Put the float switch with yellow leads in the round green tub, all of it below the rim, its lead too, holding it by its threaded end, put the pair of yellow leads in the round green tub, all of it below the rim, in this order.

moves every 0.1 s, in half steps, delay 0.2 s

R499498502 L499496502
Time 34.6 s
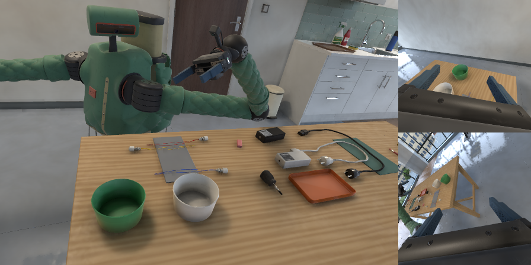C531 R312561434563552442422542453110e229630529 L499559410437532429439538570110e592624524

hold
L499500504
L497502505503502497500e501486504
R501496504 L493504506505502495500e501476504
L491506504507504494500e501470504
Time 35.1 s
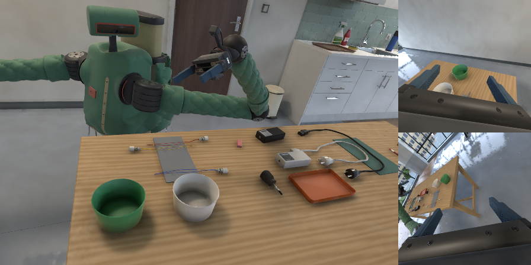C531 R312561434563552442422542453110e229630529 L499559410437532429439537570110e592624524

L489510505509504494500e500468502
L487510505511506493500e497456507
Re500502500 L483512508512508491500e498450509
L482512510514508491500e497444505
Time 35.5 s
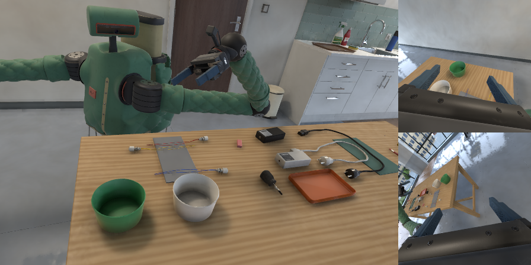C531 R312561434563552442422542453110e229629529 L497561411437539433443536574110e592619525

L480516511516508490500e497444503
L480516511518510490500e494432508
L478518511518510488500e493432504
L476514512518510488500e492428500
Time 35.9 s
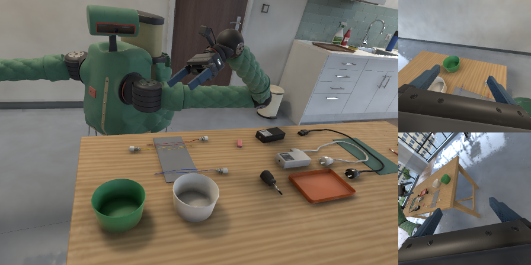C531 R312561434563552442422542453110e229629529 L493565412436551442450531581110e592608527

L475514514518512490500e489428498
L475512516518512490500e485424497
L473512517520512489500e486426493
L473510515519512492500e485430489
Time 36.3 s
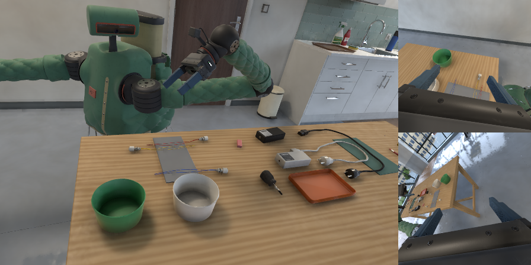C531 R312561434563552442422542453110e229629529 L488569414437563455459523588110e590594529

L475510514519512492500e483430490
L476508514517512492500e483434488
L476506514517512492500e484438485
L478504513515510494500e484444483
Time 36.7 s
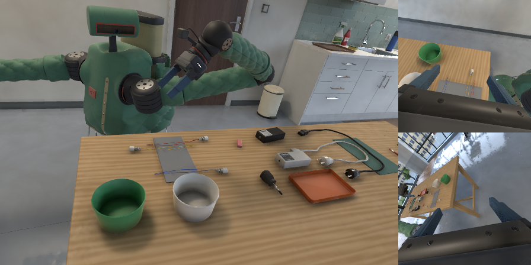C531 R312561434563552442422542453110e229629529 L483572417439573469469513594110e586579529

L480504513513508495500e484450485
L482502510509508496500e486458485
L484500510507508496500e487462487
L490500509508506498500e489470488
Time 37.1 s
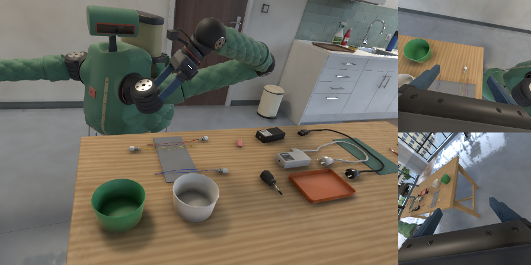C531 R312561434563552442422542453110e229629529 L478573419440578482476504597110e583568527

L493500506506504499500
L495498505
hold
hold
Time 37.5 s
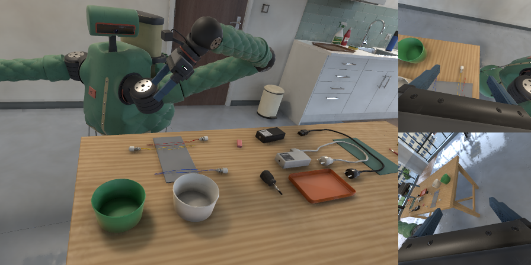C531 R312561434563552442422542453110e229629529 L476574420441580488480500598110e581562525

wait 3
L499496504
L499494504
hold
hold
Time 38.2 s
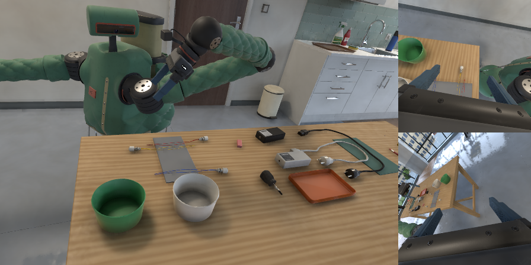C531 R312561434563552442422542453110e229629529 L476574420441580488480500598110e581562525

hold
R499500502 L499500504
R499510502e501518498 L499510504e497504495
R499524504e501532498 L499524502e497518495
R500538502e501544498 L500536502e498532492
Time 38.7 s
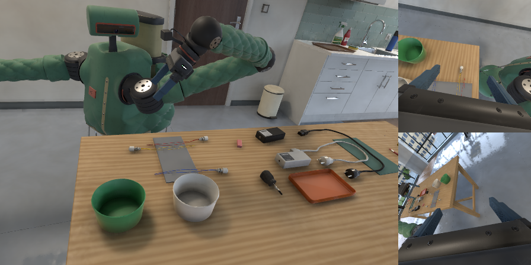C531 R312561434563552442422542453110e229629529 L476574420441580488480500598110e581562525

R500548502e501550504 L500546502e501540494
R500546502e499548504 L500544502e501538494
R499540504e500544502 L499540502e498536492
R499536504e500542498 L499536504e498536492
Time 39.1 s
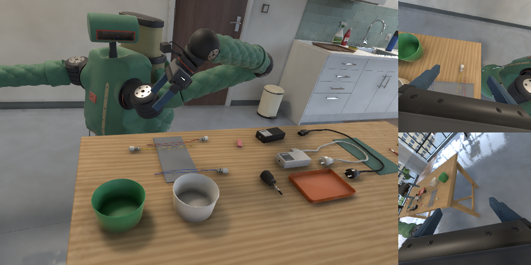C531 R312571434563552442422542453110e229637529 L476583420441580488480500598110e581569526

R499538502e501544498 L501538504e498538492
R499538502e501544498 L500536502e498536492
R500538502e500544500 L500538502e498536492
R501536504e500542500 L499536502e498536492
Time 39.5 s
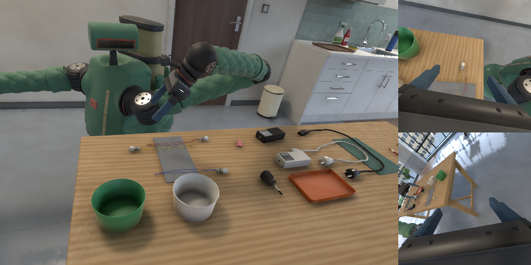C531 R312579434563552442422542453110e229646530 L476591420441580488480500598110e581578526

R499538504e500544500 L499538504e498538492
R499540502e501546498 L501540504e498538492
R499536502e501542498 L500536502e498536492
R500530502e501538496 L500530502e498534492
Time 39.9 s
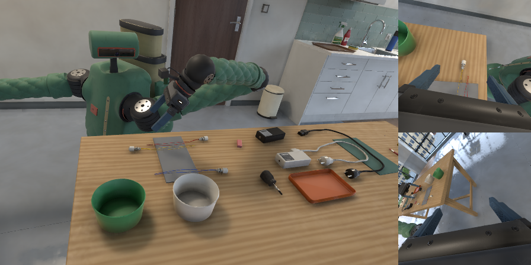C531 R312588435563552442422542453110e229655530 L476600420441580488480500598110e581586526

R500520502e501528494 L499518502e496524491
Le498510492
hold
R499496504
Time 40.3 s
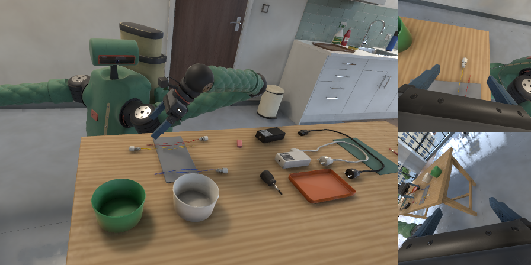C531 R312594434563552442422542453110e229662529 L476606420441580488480500598110e580594526

hold
hold
L497506503500500500496e505506485
L490514502500500500469e512520473
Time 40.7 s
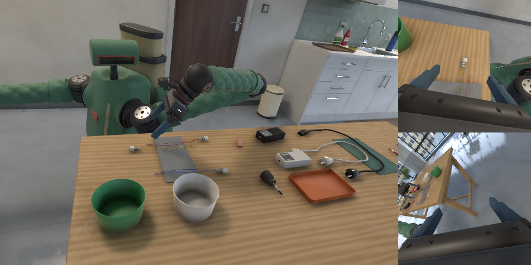C531 R312593435563552442422542453110e229662529 L476606420441580488480500598110e580594525

L484530500e519534459
L477542497500500500460e522544446
L470552497500500500463e527558432
L469554497500500500462e521548440
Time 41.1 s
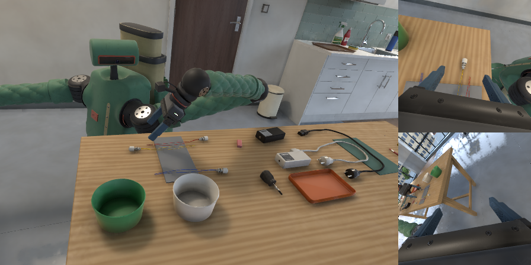C531 R312593435563552442422542453110e229662529 L473611420441580488480500598078e583599521

L471552499e509522459
L475544500e501502477
L480536501e498496484
L485528499500500498500e501496485
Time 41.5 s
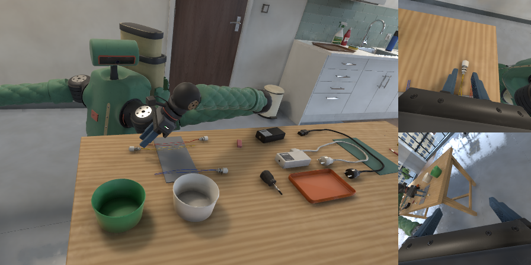C531 R312593434563552442422542453110e229662529 L467622419441580488480500598032e587608511

R500498502 L492516500
L496508501
hold
hold
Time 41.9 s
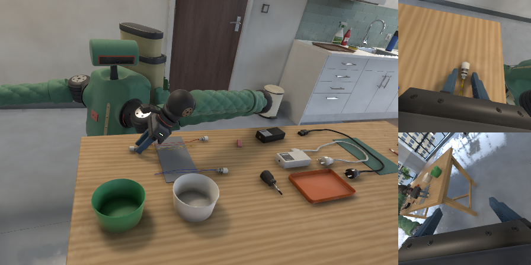C531 R312594435563552442422542453110e229662529 L464628418441580488480500598032e587608509

L500498502500500500468
hold
hold
hold
hold
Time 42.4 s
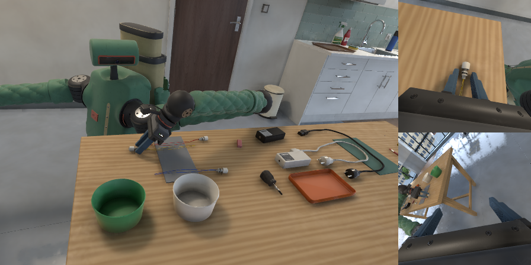C531 R312594435563552442422542453110e229662529 L464628418441580488480500598017e587608509

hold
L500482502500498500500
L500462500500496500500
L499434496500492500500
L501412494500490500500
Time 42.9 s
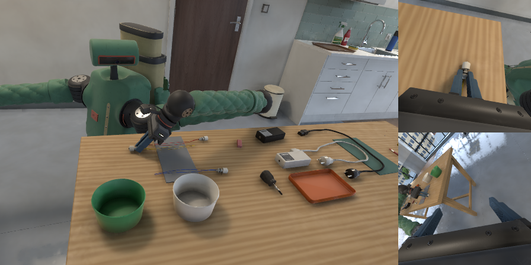C531 R312594435563552442422542453110e229662529 L465627418441580488479500598012e587607509

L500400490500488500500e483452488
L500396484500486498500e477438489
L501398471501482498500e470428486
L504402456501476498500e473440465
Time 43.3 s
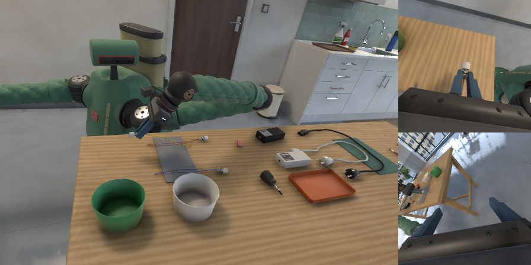C531 R312594435563552442422542453110e229662529 L465611416443580484472500596012e585601508

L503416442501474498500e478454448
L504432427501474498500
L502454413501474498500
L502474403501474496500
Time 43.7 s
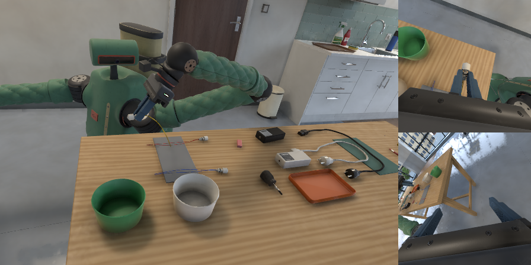C531 R312594435563552442422542453110e229662529 L465591407448582476457499590012e579588502

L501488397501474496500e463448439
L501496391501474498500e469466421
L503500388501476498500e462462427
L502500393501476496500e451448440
